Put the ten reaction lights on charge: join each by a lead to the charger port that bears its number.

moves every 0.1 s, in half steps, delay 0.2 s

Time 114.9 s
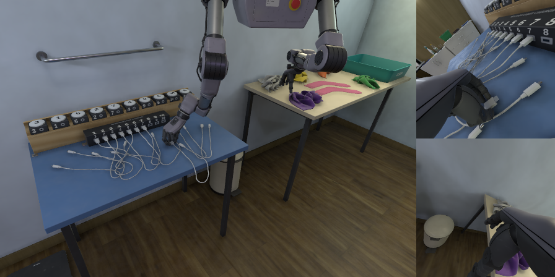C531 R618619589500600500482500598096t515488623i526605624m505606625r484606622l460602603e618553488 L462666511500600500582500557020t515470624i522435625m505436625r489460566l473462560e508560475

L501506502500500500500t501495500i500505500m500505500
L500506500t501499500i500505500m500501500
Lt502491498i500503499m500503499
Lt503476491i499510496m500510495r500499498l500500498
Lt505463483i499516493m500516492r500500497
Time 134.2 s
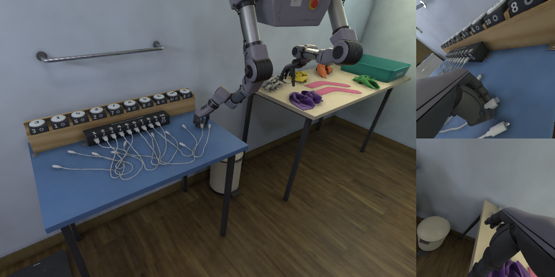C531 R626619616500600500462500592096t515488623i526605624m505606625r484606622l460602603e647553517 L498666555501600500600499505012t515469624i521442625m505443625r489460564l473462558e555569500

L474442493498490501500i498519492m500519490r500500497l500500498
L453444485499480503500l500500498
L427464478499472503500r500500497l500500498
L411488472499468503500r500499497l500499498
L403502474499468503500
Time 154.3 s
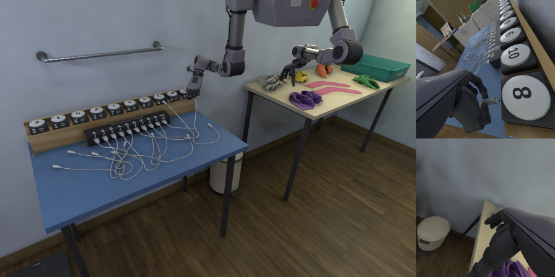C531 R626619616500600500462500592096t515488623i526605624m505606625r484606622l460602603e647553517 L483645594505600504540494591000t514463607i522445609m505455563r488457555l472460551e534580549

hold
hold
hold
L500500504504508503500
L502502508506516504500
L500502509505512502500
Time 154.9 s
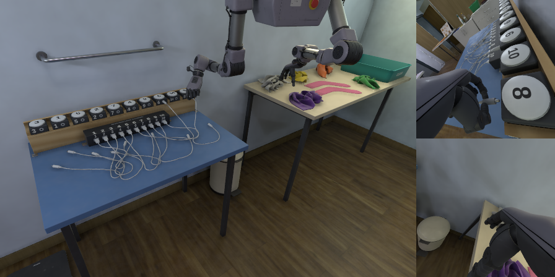C531 R626619616500600500462500592096t515488623i526605624m505606625r484606622l460602603e647553517 L483645595505600505541494591000t514463607i522445609m505455563r488457555l472460551e535580548

L494500512t506483492i499518487
L491498513
L493500512
L493500512
L491498513
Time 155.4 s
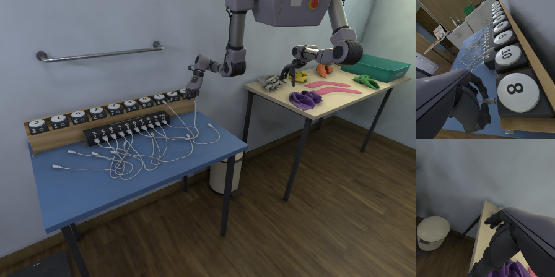C531 R626619616500600500462500592096t515488623i526605624m505606625r484606622l460602603e647553517 L482645597504600507547492588000t514463607i522444609m505455563r488457555l472460551e535580549

L492496515
L491496518
L490494520
L486492522
L485492525
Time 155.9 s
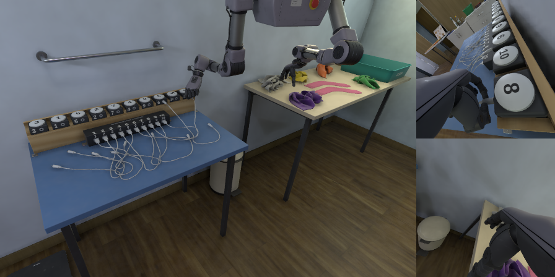C531 R627619616500600500462500592096t515488623i526605624m505606625r484606622l460602603e647553517 L481645598504600507547492588000t513462607i522444609m505455563r488457555l472460551e534579551

L484494526
hold
Lt509485492i499519485
Lt507485491i499517488
hold
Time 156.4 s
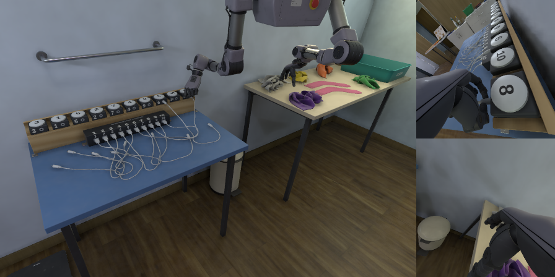C531 R627619615500600500462500592096t515488623i526605624m505606625r484606622l460602603e647553517 L480645600504600507546492588000t511461607i522444609m505455563r488457555l472460551e533579552

Lt505488493i499513491
L494496512t502496498i499505497
L496498506t501501500i500501500
L500500500i500501500
L503500496t501502501i500500499
L505500496t501501500i500500499
L505498493t501503500i500497499
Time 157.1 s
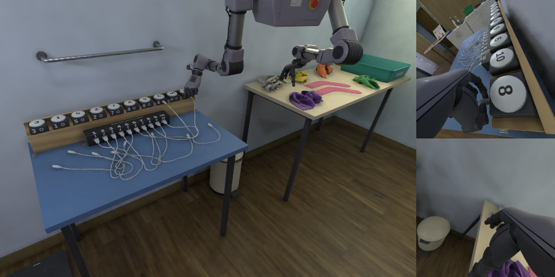C531 R626619616500600500462500592096t515488623i526605624m505606625r484606622l460602603e647553517 L480645600504600507547492588000t510463607i522443610m505455563r488457555l472460551e534579551

L514482482t502508502i501493500m500501503r500501503l500501502
L522468467t504508501i501492500m500501506r500501505l500501504
L528470444t503505501i500496501r500501505l500501504
L530480425m500500506r500501505l500501505
L532490414t501500500m500500506r500501505l500501504
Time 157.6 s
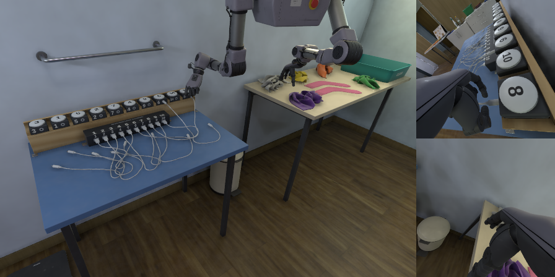C531 R626619616500600500462500592096t515488623i526605624m505606625r484606622l460602603e647553517 L483640595504600508547491588010t514470608i523435609m505456567r488458559l473461554e539580544

L531496412i500501500r500502504l500501504
L524500422m500500503r500501503
L519502438r500501502
L510500466
L506500488
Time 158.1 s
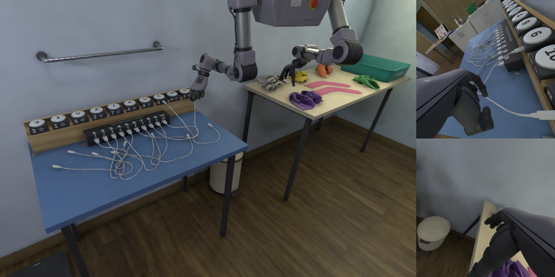C531 R626619616500600500462500592096t515488623i526605624m505606625r484606622l460602603e647553517 L491638573504600508547491588010t515471608i522436610m505456574r489460565l473463559e547578525

hold
hold
hold
hold
B498500496
B491500484
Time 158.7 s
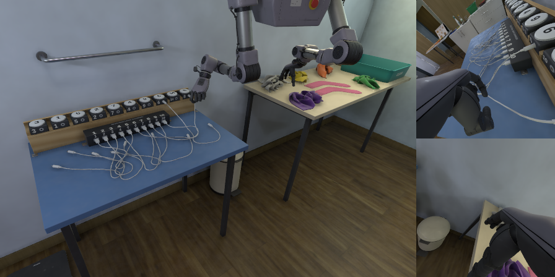C531 R626619616500600500462500592096t515488623i526605624m505606625r484606622l460602603e647553517 L492638571504600507547492588010t515471608i522436610m505456574r489460566l473463559e548578523

B481499468
B472498452
B465497441
L500500500 B460497432
B458498429
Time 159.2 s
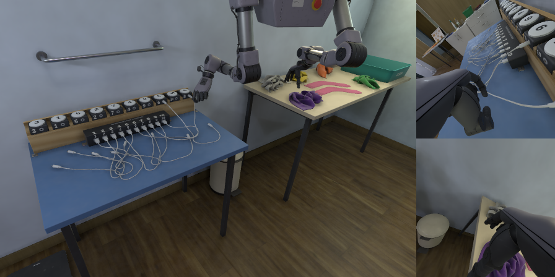C531 R637619604500600500472500596096t515488623i526605624m505606625r484606622l460602603e647553499 L498638573505600507556492583010t515471608i522436610m505456574r489460566l473463559e550578519

B460498431
B463498437
B470498448
B477498460
B487499477
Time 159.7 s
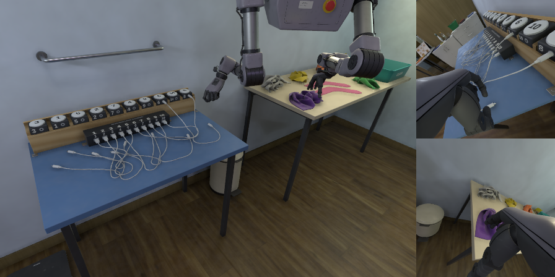C531 R657619571500600500495500600096t515488623i526605624m505606625r484606622l460602603e642553468 L515638574506600505574492567010t515471608i522436610m505456574r489460566l473463559e552578510

hold
hold
hold
hold
hold
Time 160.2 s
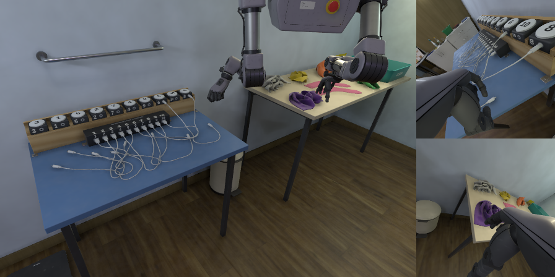C531 R660619563500600500501500600096t515488623i526605624m505606625r484606622l460602603e640553463 L518638574507600505578492563010t515471608i522436610m505456574r489460566l473463559e551578509

hold
L494510474500492500500t500499500i500501500
L487524446498482501500
L481542425496474500500t501494498i500506497m500500498r500500498l500500499
L481558429496472500500t500498500i500502500m500500501r500500499l500500501
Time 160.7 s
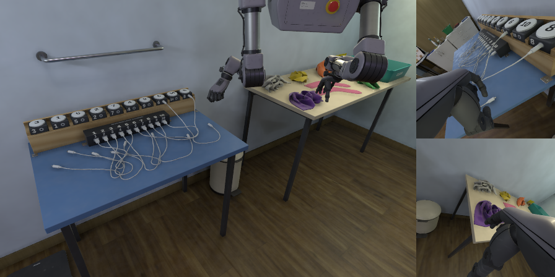C531 R660619563500600500501500600096t515488623i526605624m505606625r484606622l460602603e640553463 L517641569506600505574492567009t515471608i522437610m505456574r489460566l473463559e550577505

L485576441497470499500t501496499i500504499m500500499l500500499
L490584461497472499500t500502501i500498502m500500501r500500501l500500501
L493576477498478501500t500501501
L497560488498484501500i500498501
L500532496
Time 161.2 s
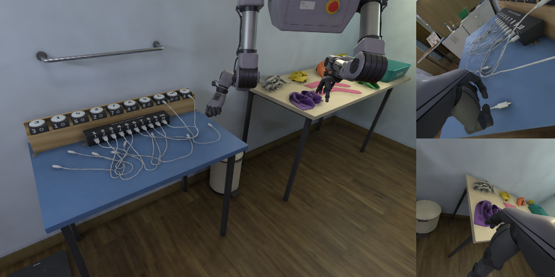C531 R660619563500600500501500600096t515488623i526605624m505606625r484606622l460602603e640553463 L513658556505600504557494582004t516467608i522440609m505456574r489460566l473463559e542577503

hold
L500500500
hold
L500500500
hold
L501500502
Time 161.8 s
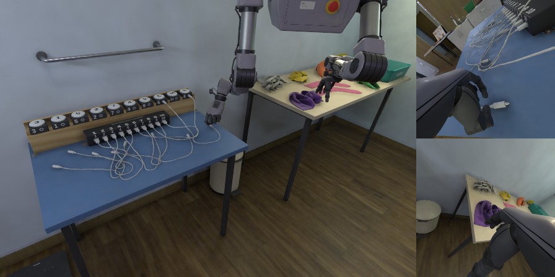C531 R660619563500600500501500600096t515488623i526605624m505606625r484606622l460602603e640553463 L513664555505600503553495585006t516468609i522438610m505456574r489460566l473463560e542578505

L503500501
hold
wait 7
L495518507500498500500
L490534511500496500500
L494532510
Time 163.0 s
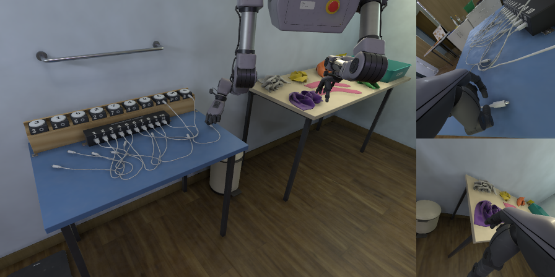C531 R660619563500600500501500600096t515488623i526605624m505606625r484606622l460602603e640553463 L513665555505600503552495585006t516468609i522438610m505456574r489460566l473463560e542578506

L497524504t500498500i500502500
L502516499t500494500i500505500
L500508500
Li500504501
Lt501498498i500503499l500500499
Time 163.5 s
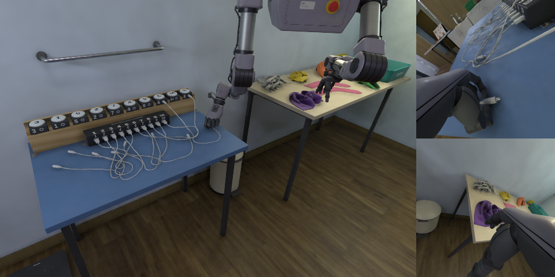C531 R660619563500600500501500600096t515488623i526605624m505606625r484606622l460602603e640553463 L512670557504600503551495586000t515465609i522442609m505456574r489460566l473463560e541579510

Lt501490494i499509494m500500497r500500497l500500498
Lt503483489i499515489l500500497
Lt503482489i499516489m500500497r500500497
L503498501t504482490i499517490m500500497r500500497l500500497
L503478501t504483492m500500497
L500452500m500500497r500500497l500500498
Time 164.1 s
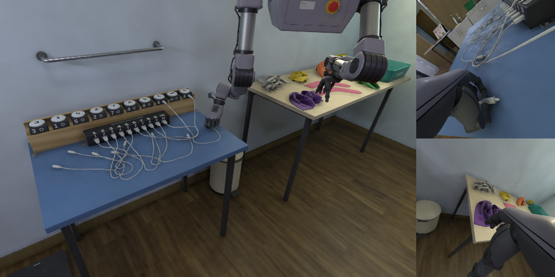C531 R660619563500600500501500600096t515488623i526605624m505606625r484606622l460602603e640553463 L512671557505600503551495586000t514462606i522444608m505456571r489460563l473463557e541579510

L497428499500498500500m500500497r500500497l500500498
L492412502499496498500
L475410512499494498500t506483491m500500497r500499497l500499498
L453420523
L430442534500494500500i499517488m500500497l500499498
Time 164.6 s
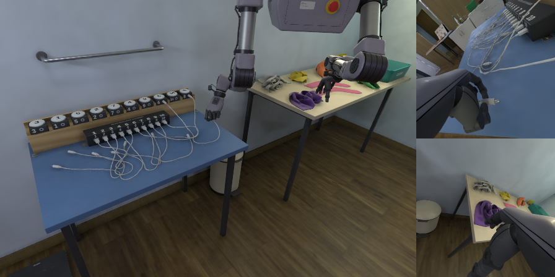C531 R660619563500600500501500600096t515488623i526605624m505606625r484606622l460602603e640553463 L512654557505600504549494587000t513462607i522444609m505456566r489460558l473462554e538577503

L417466540499494498500m500499498r500499499
L409476546499494498500
L407482547500494500500m500499499r500498499l500499499
L408488544500494500500
L408494544
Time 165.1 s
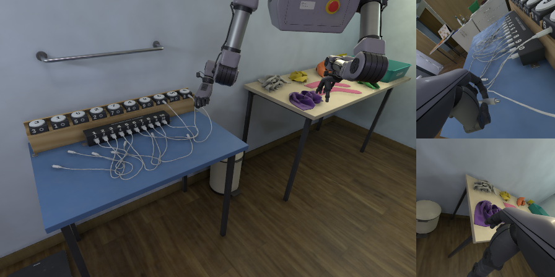C531 R660619563500600500501500600096t515488623i526605624m505606625r484606622l460602603e640553463 L492643567506600504545494589000t514462607i522444609m505455563r488458556l473461552e515575511

L410506544500496500500
L420518541500494500500
L442518537
L462510532
L481506520
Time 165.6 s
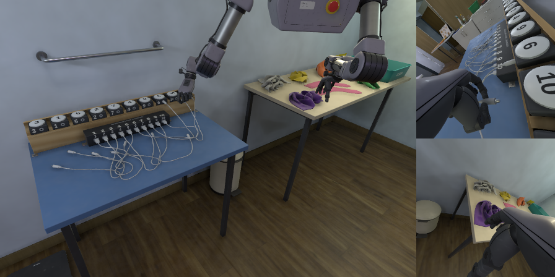C531 R660619563500600500501500600096t515488623i526605624m505606625r484606622l460602603e640553463 L469644578506600504540494591000t514462607i522444609m505455563r488457555l472460551e503572527

hold
L500500500
hold
hold
hold
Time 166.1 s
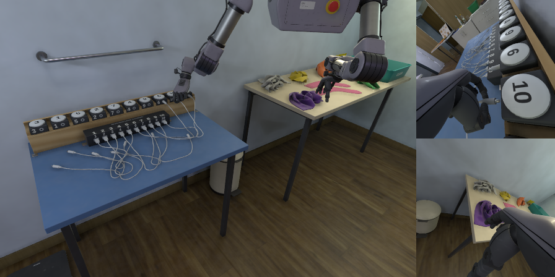C531 R660619563500600500501500600096t515488623i526605624m505606625r484606622l460602603e640553463 L466645582506600504540494591000t514462607i522444609m505455563r488457555l472460551e502571530

hold
L501502497
hold
L500500500
Lt507483491i499517487l500499500
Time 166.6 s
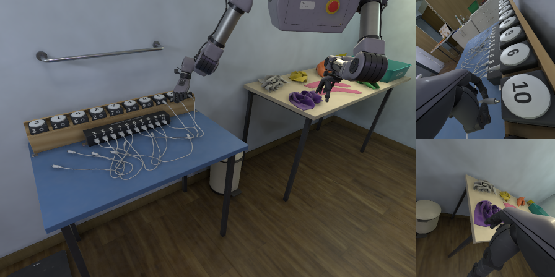C531 R660619563500600500501500600096t515488623i526605624m505606625r484606622l460602603e640553463 L466645581506600504540494591000t514462607i522444609m505455563r488457555l472460551e502571530

hold
hold
hold
L500500504503502501500
L500498509504504503500
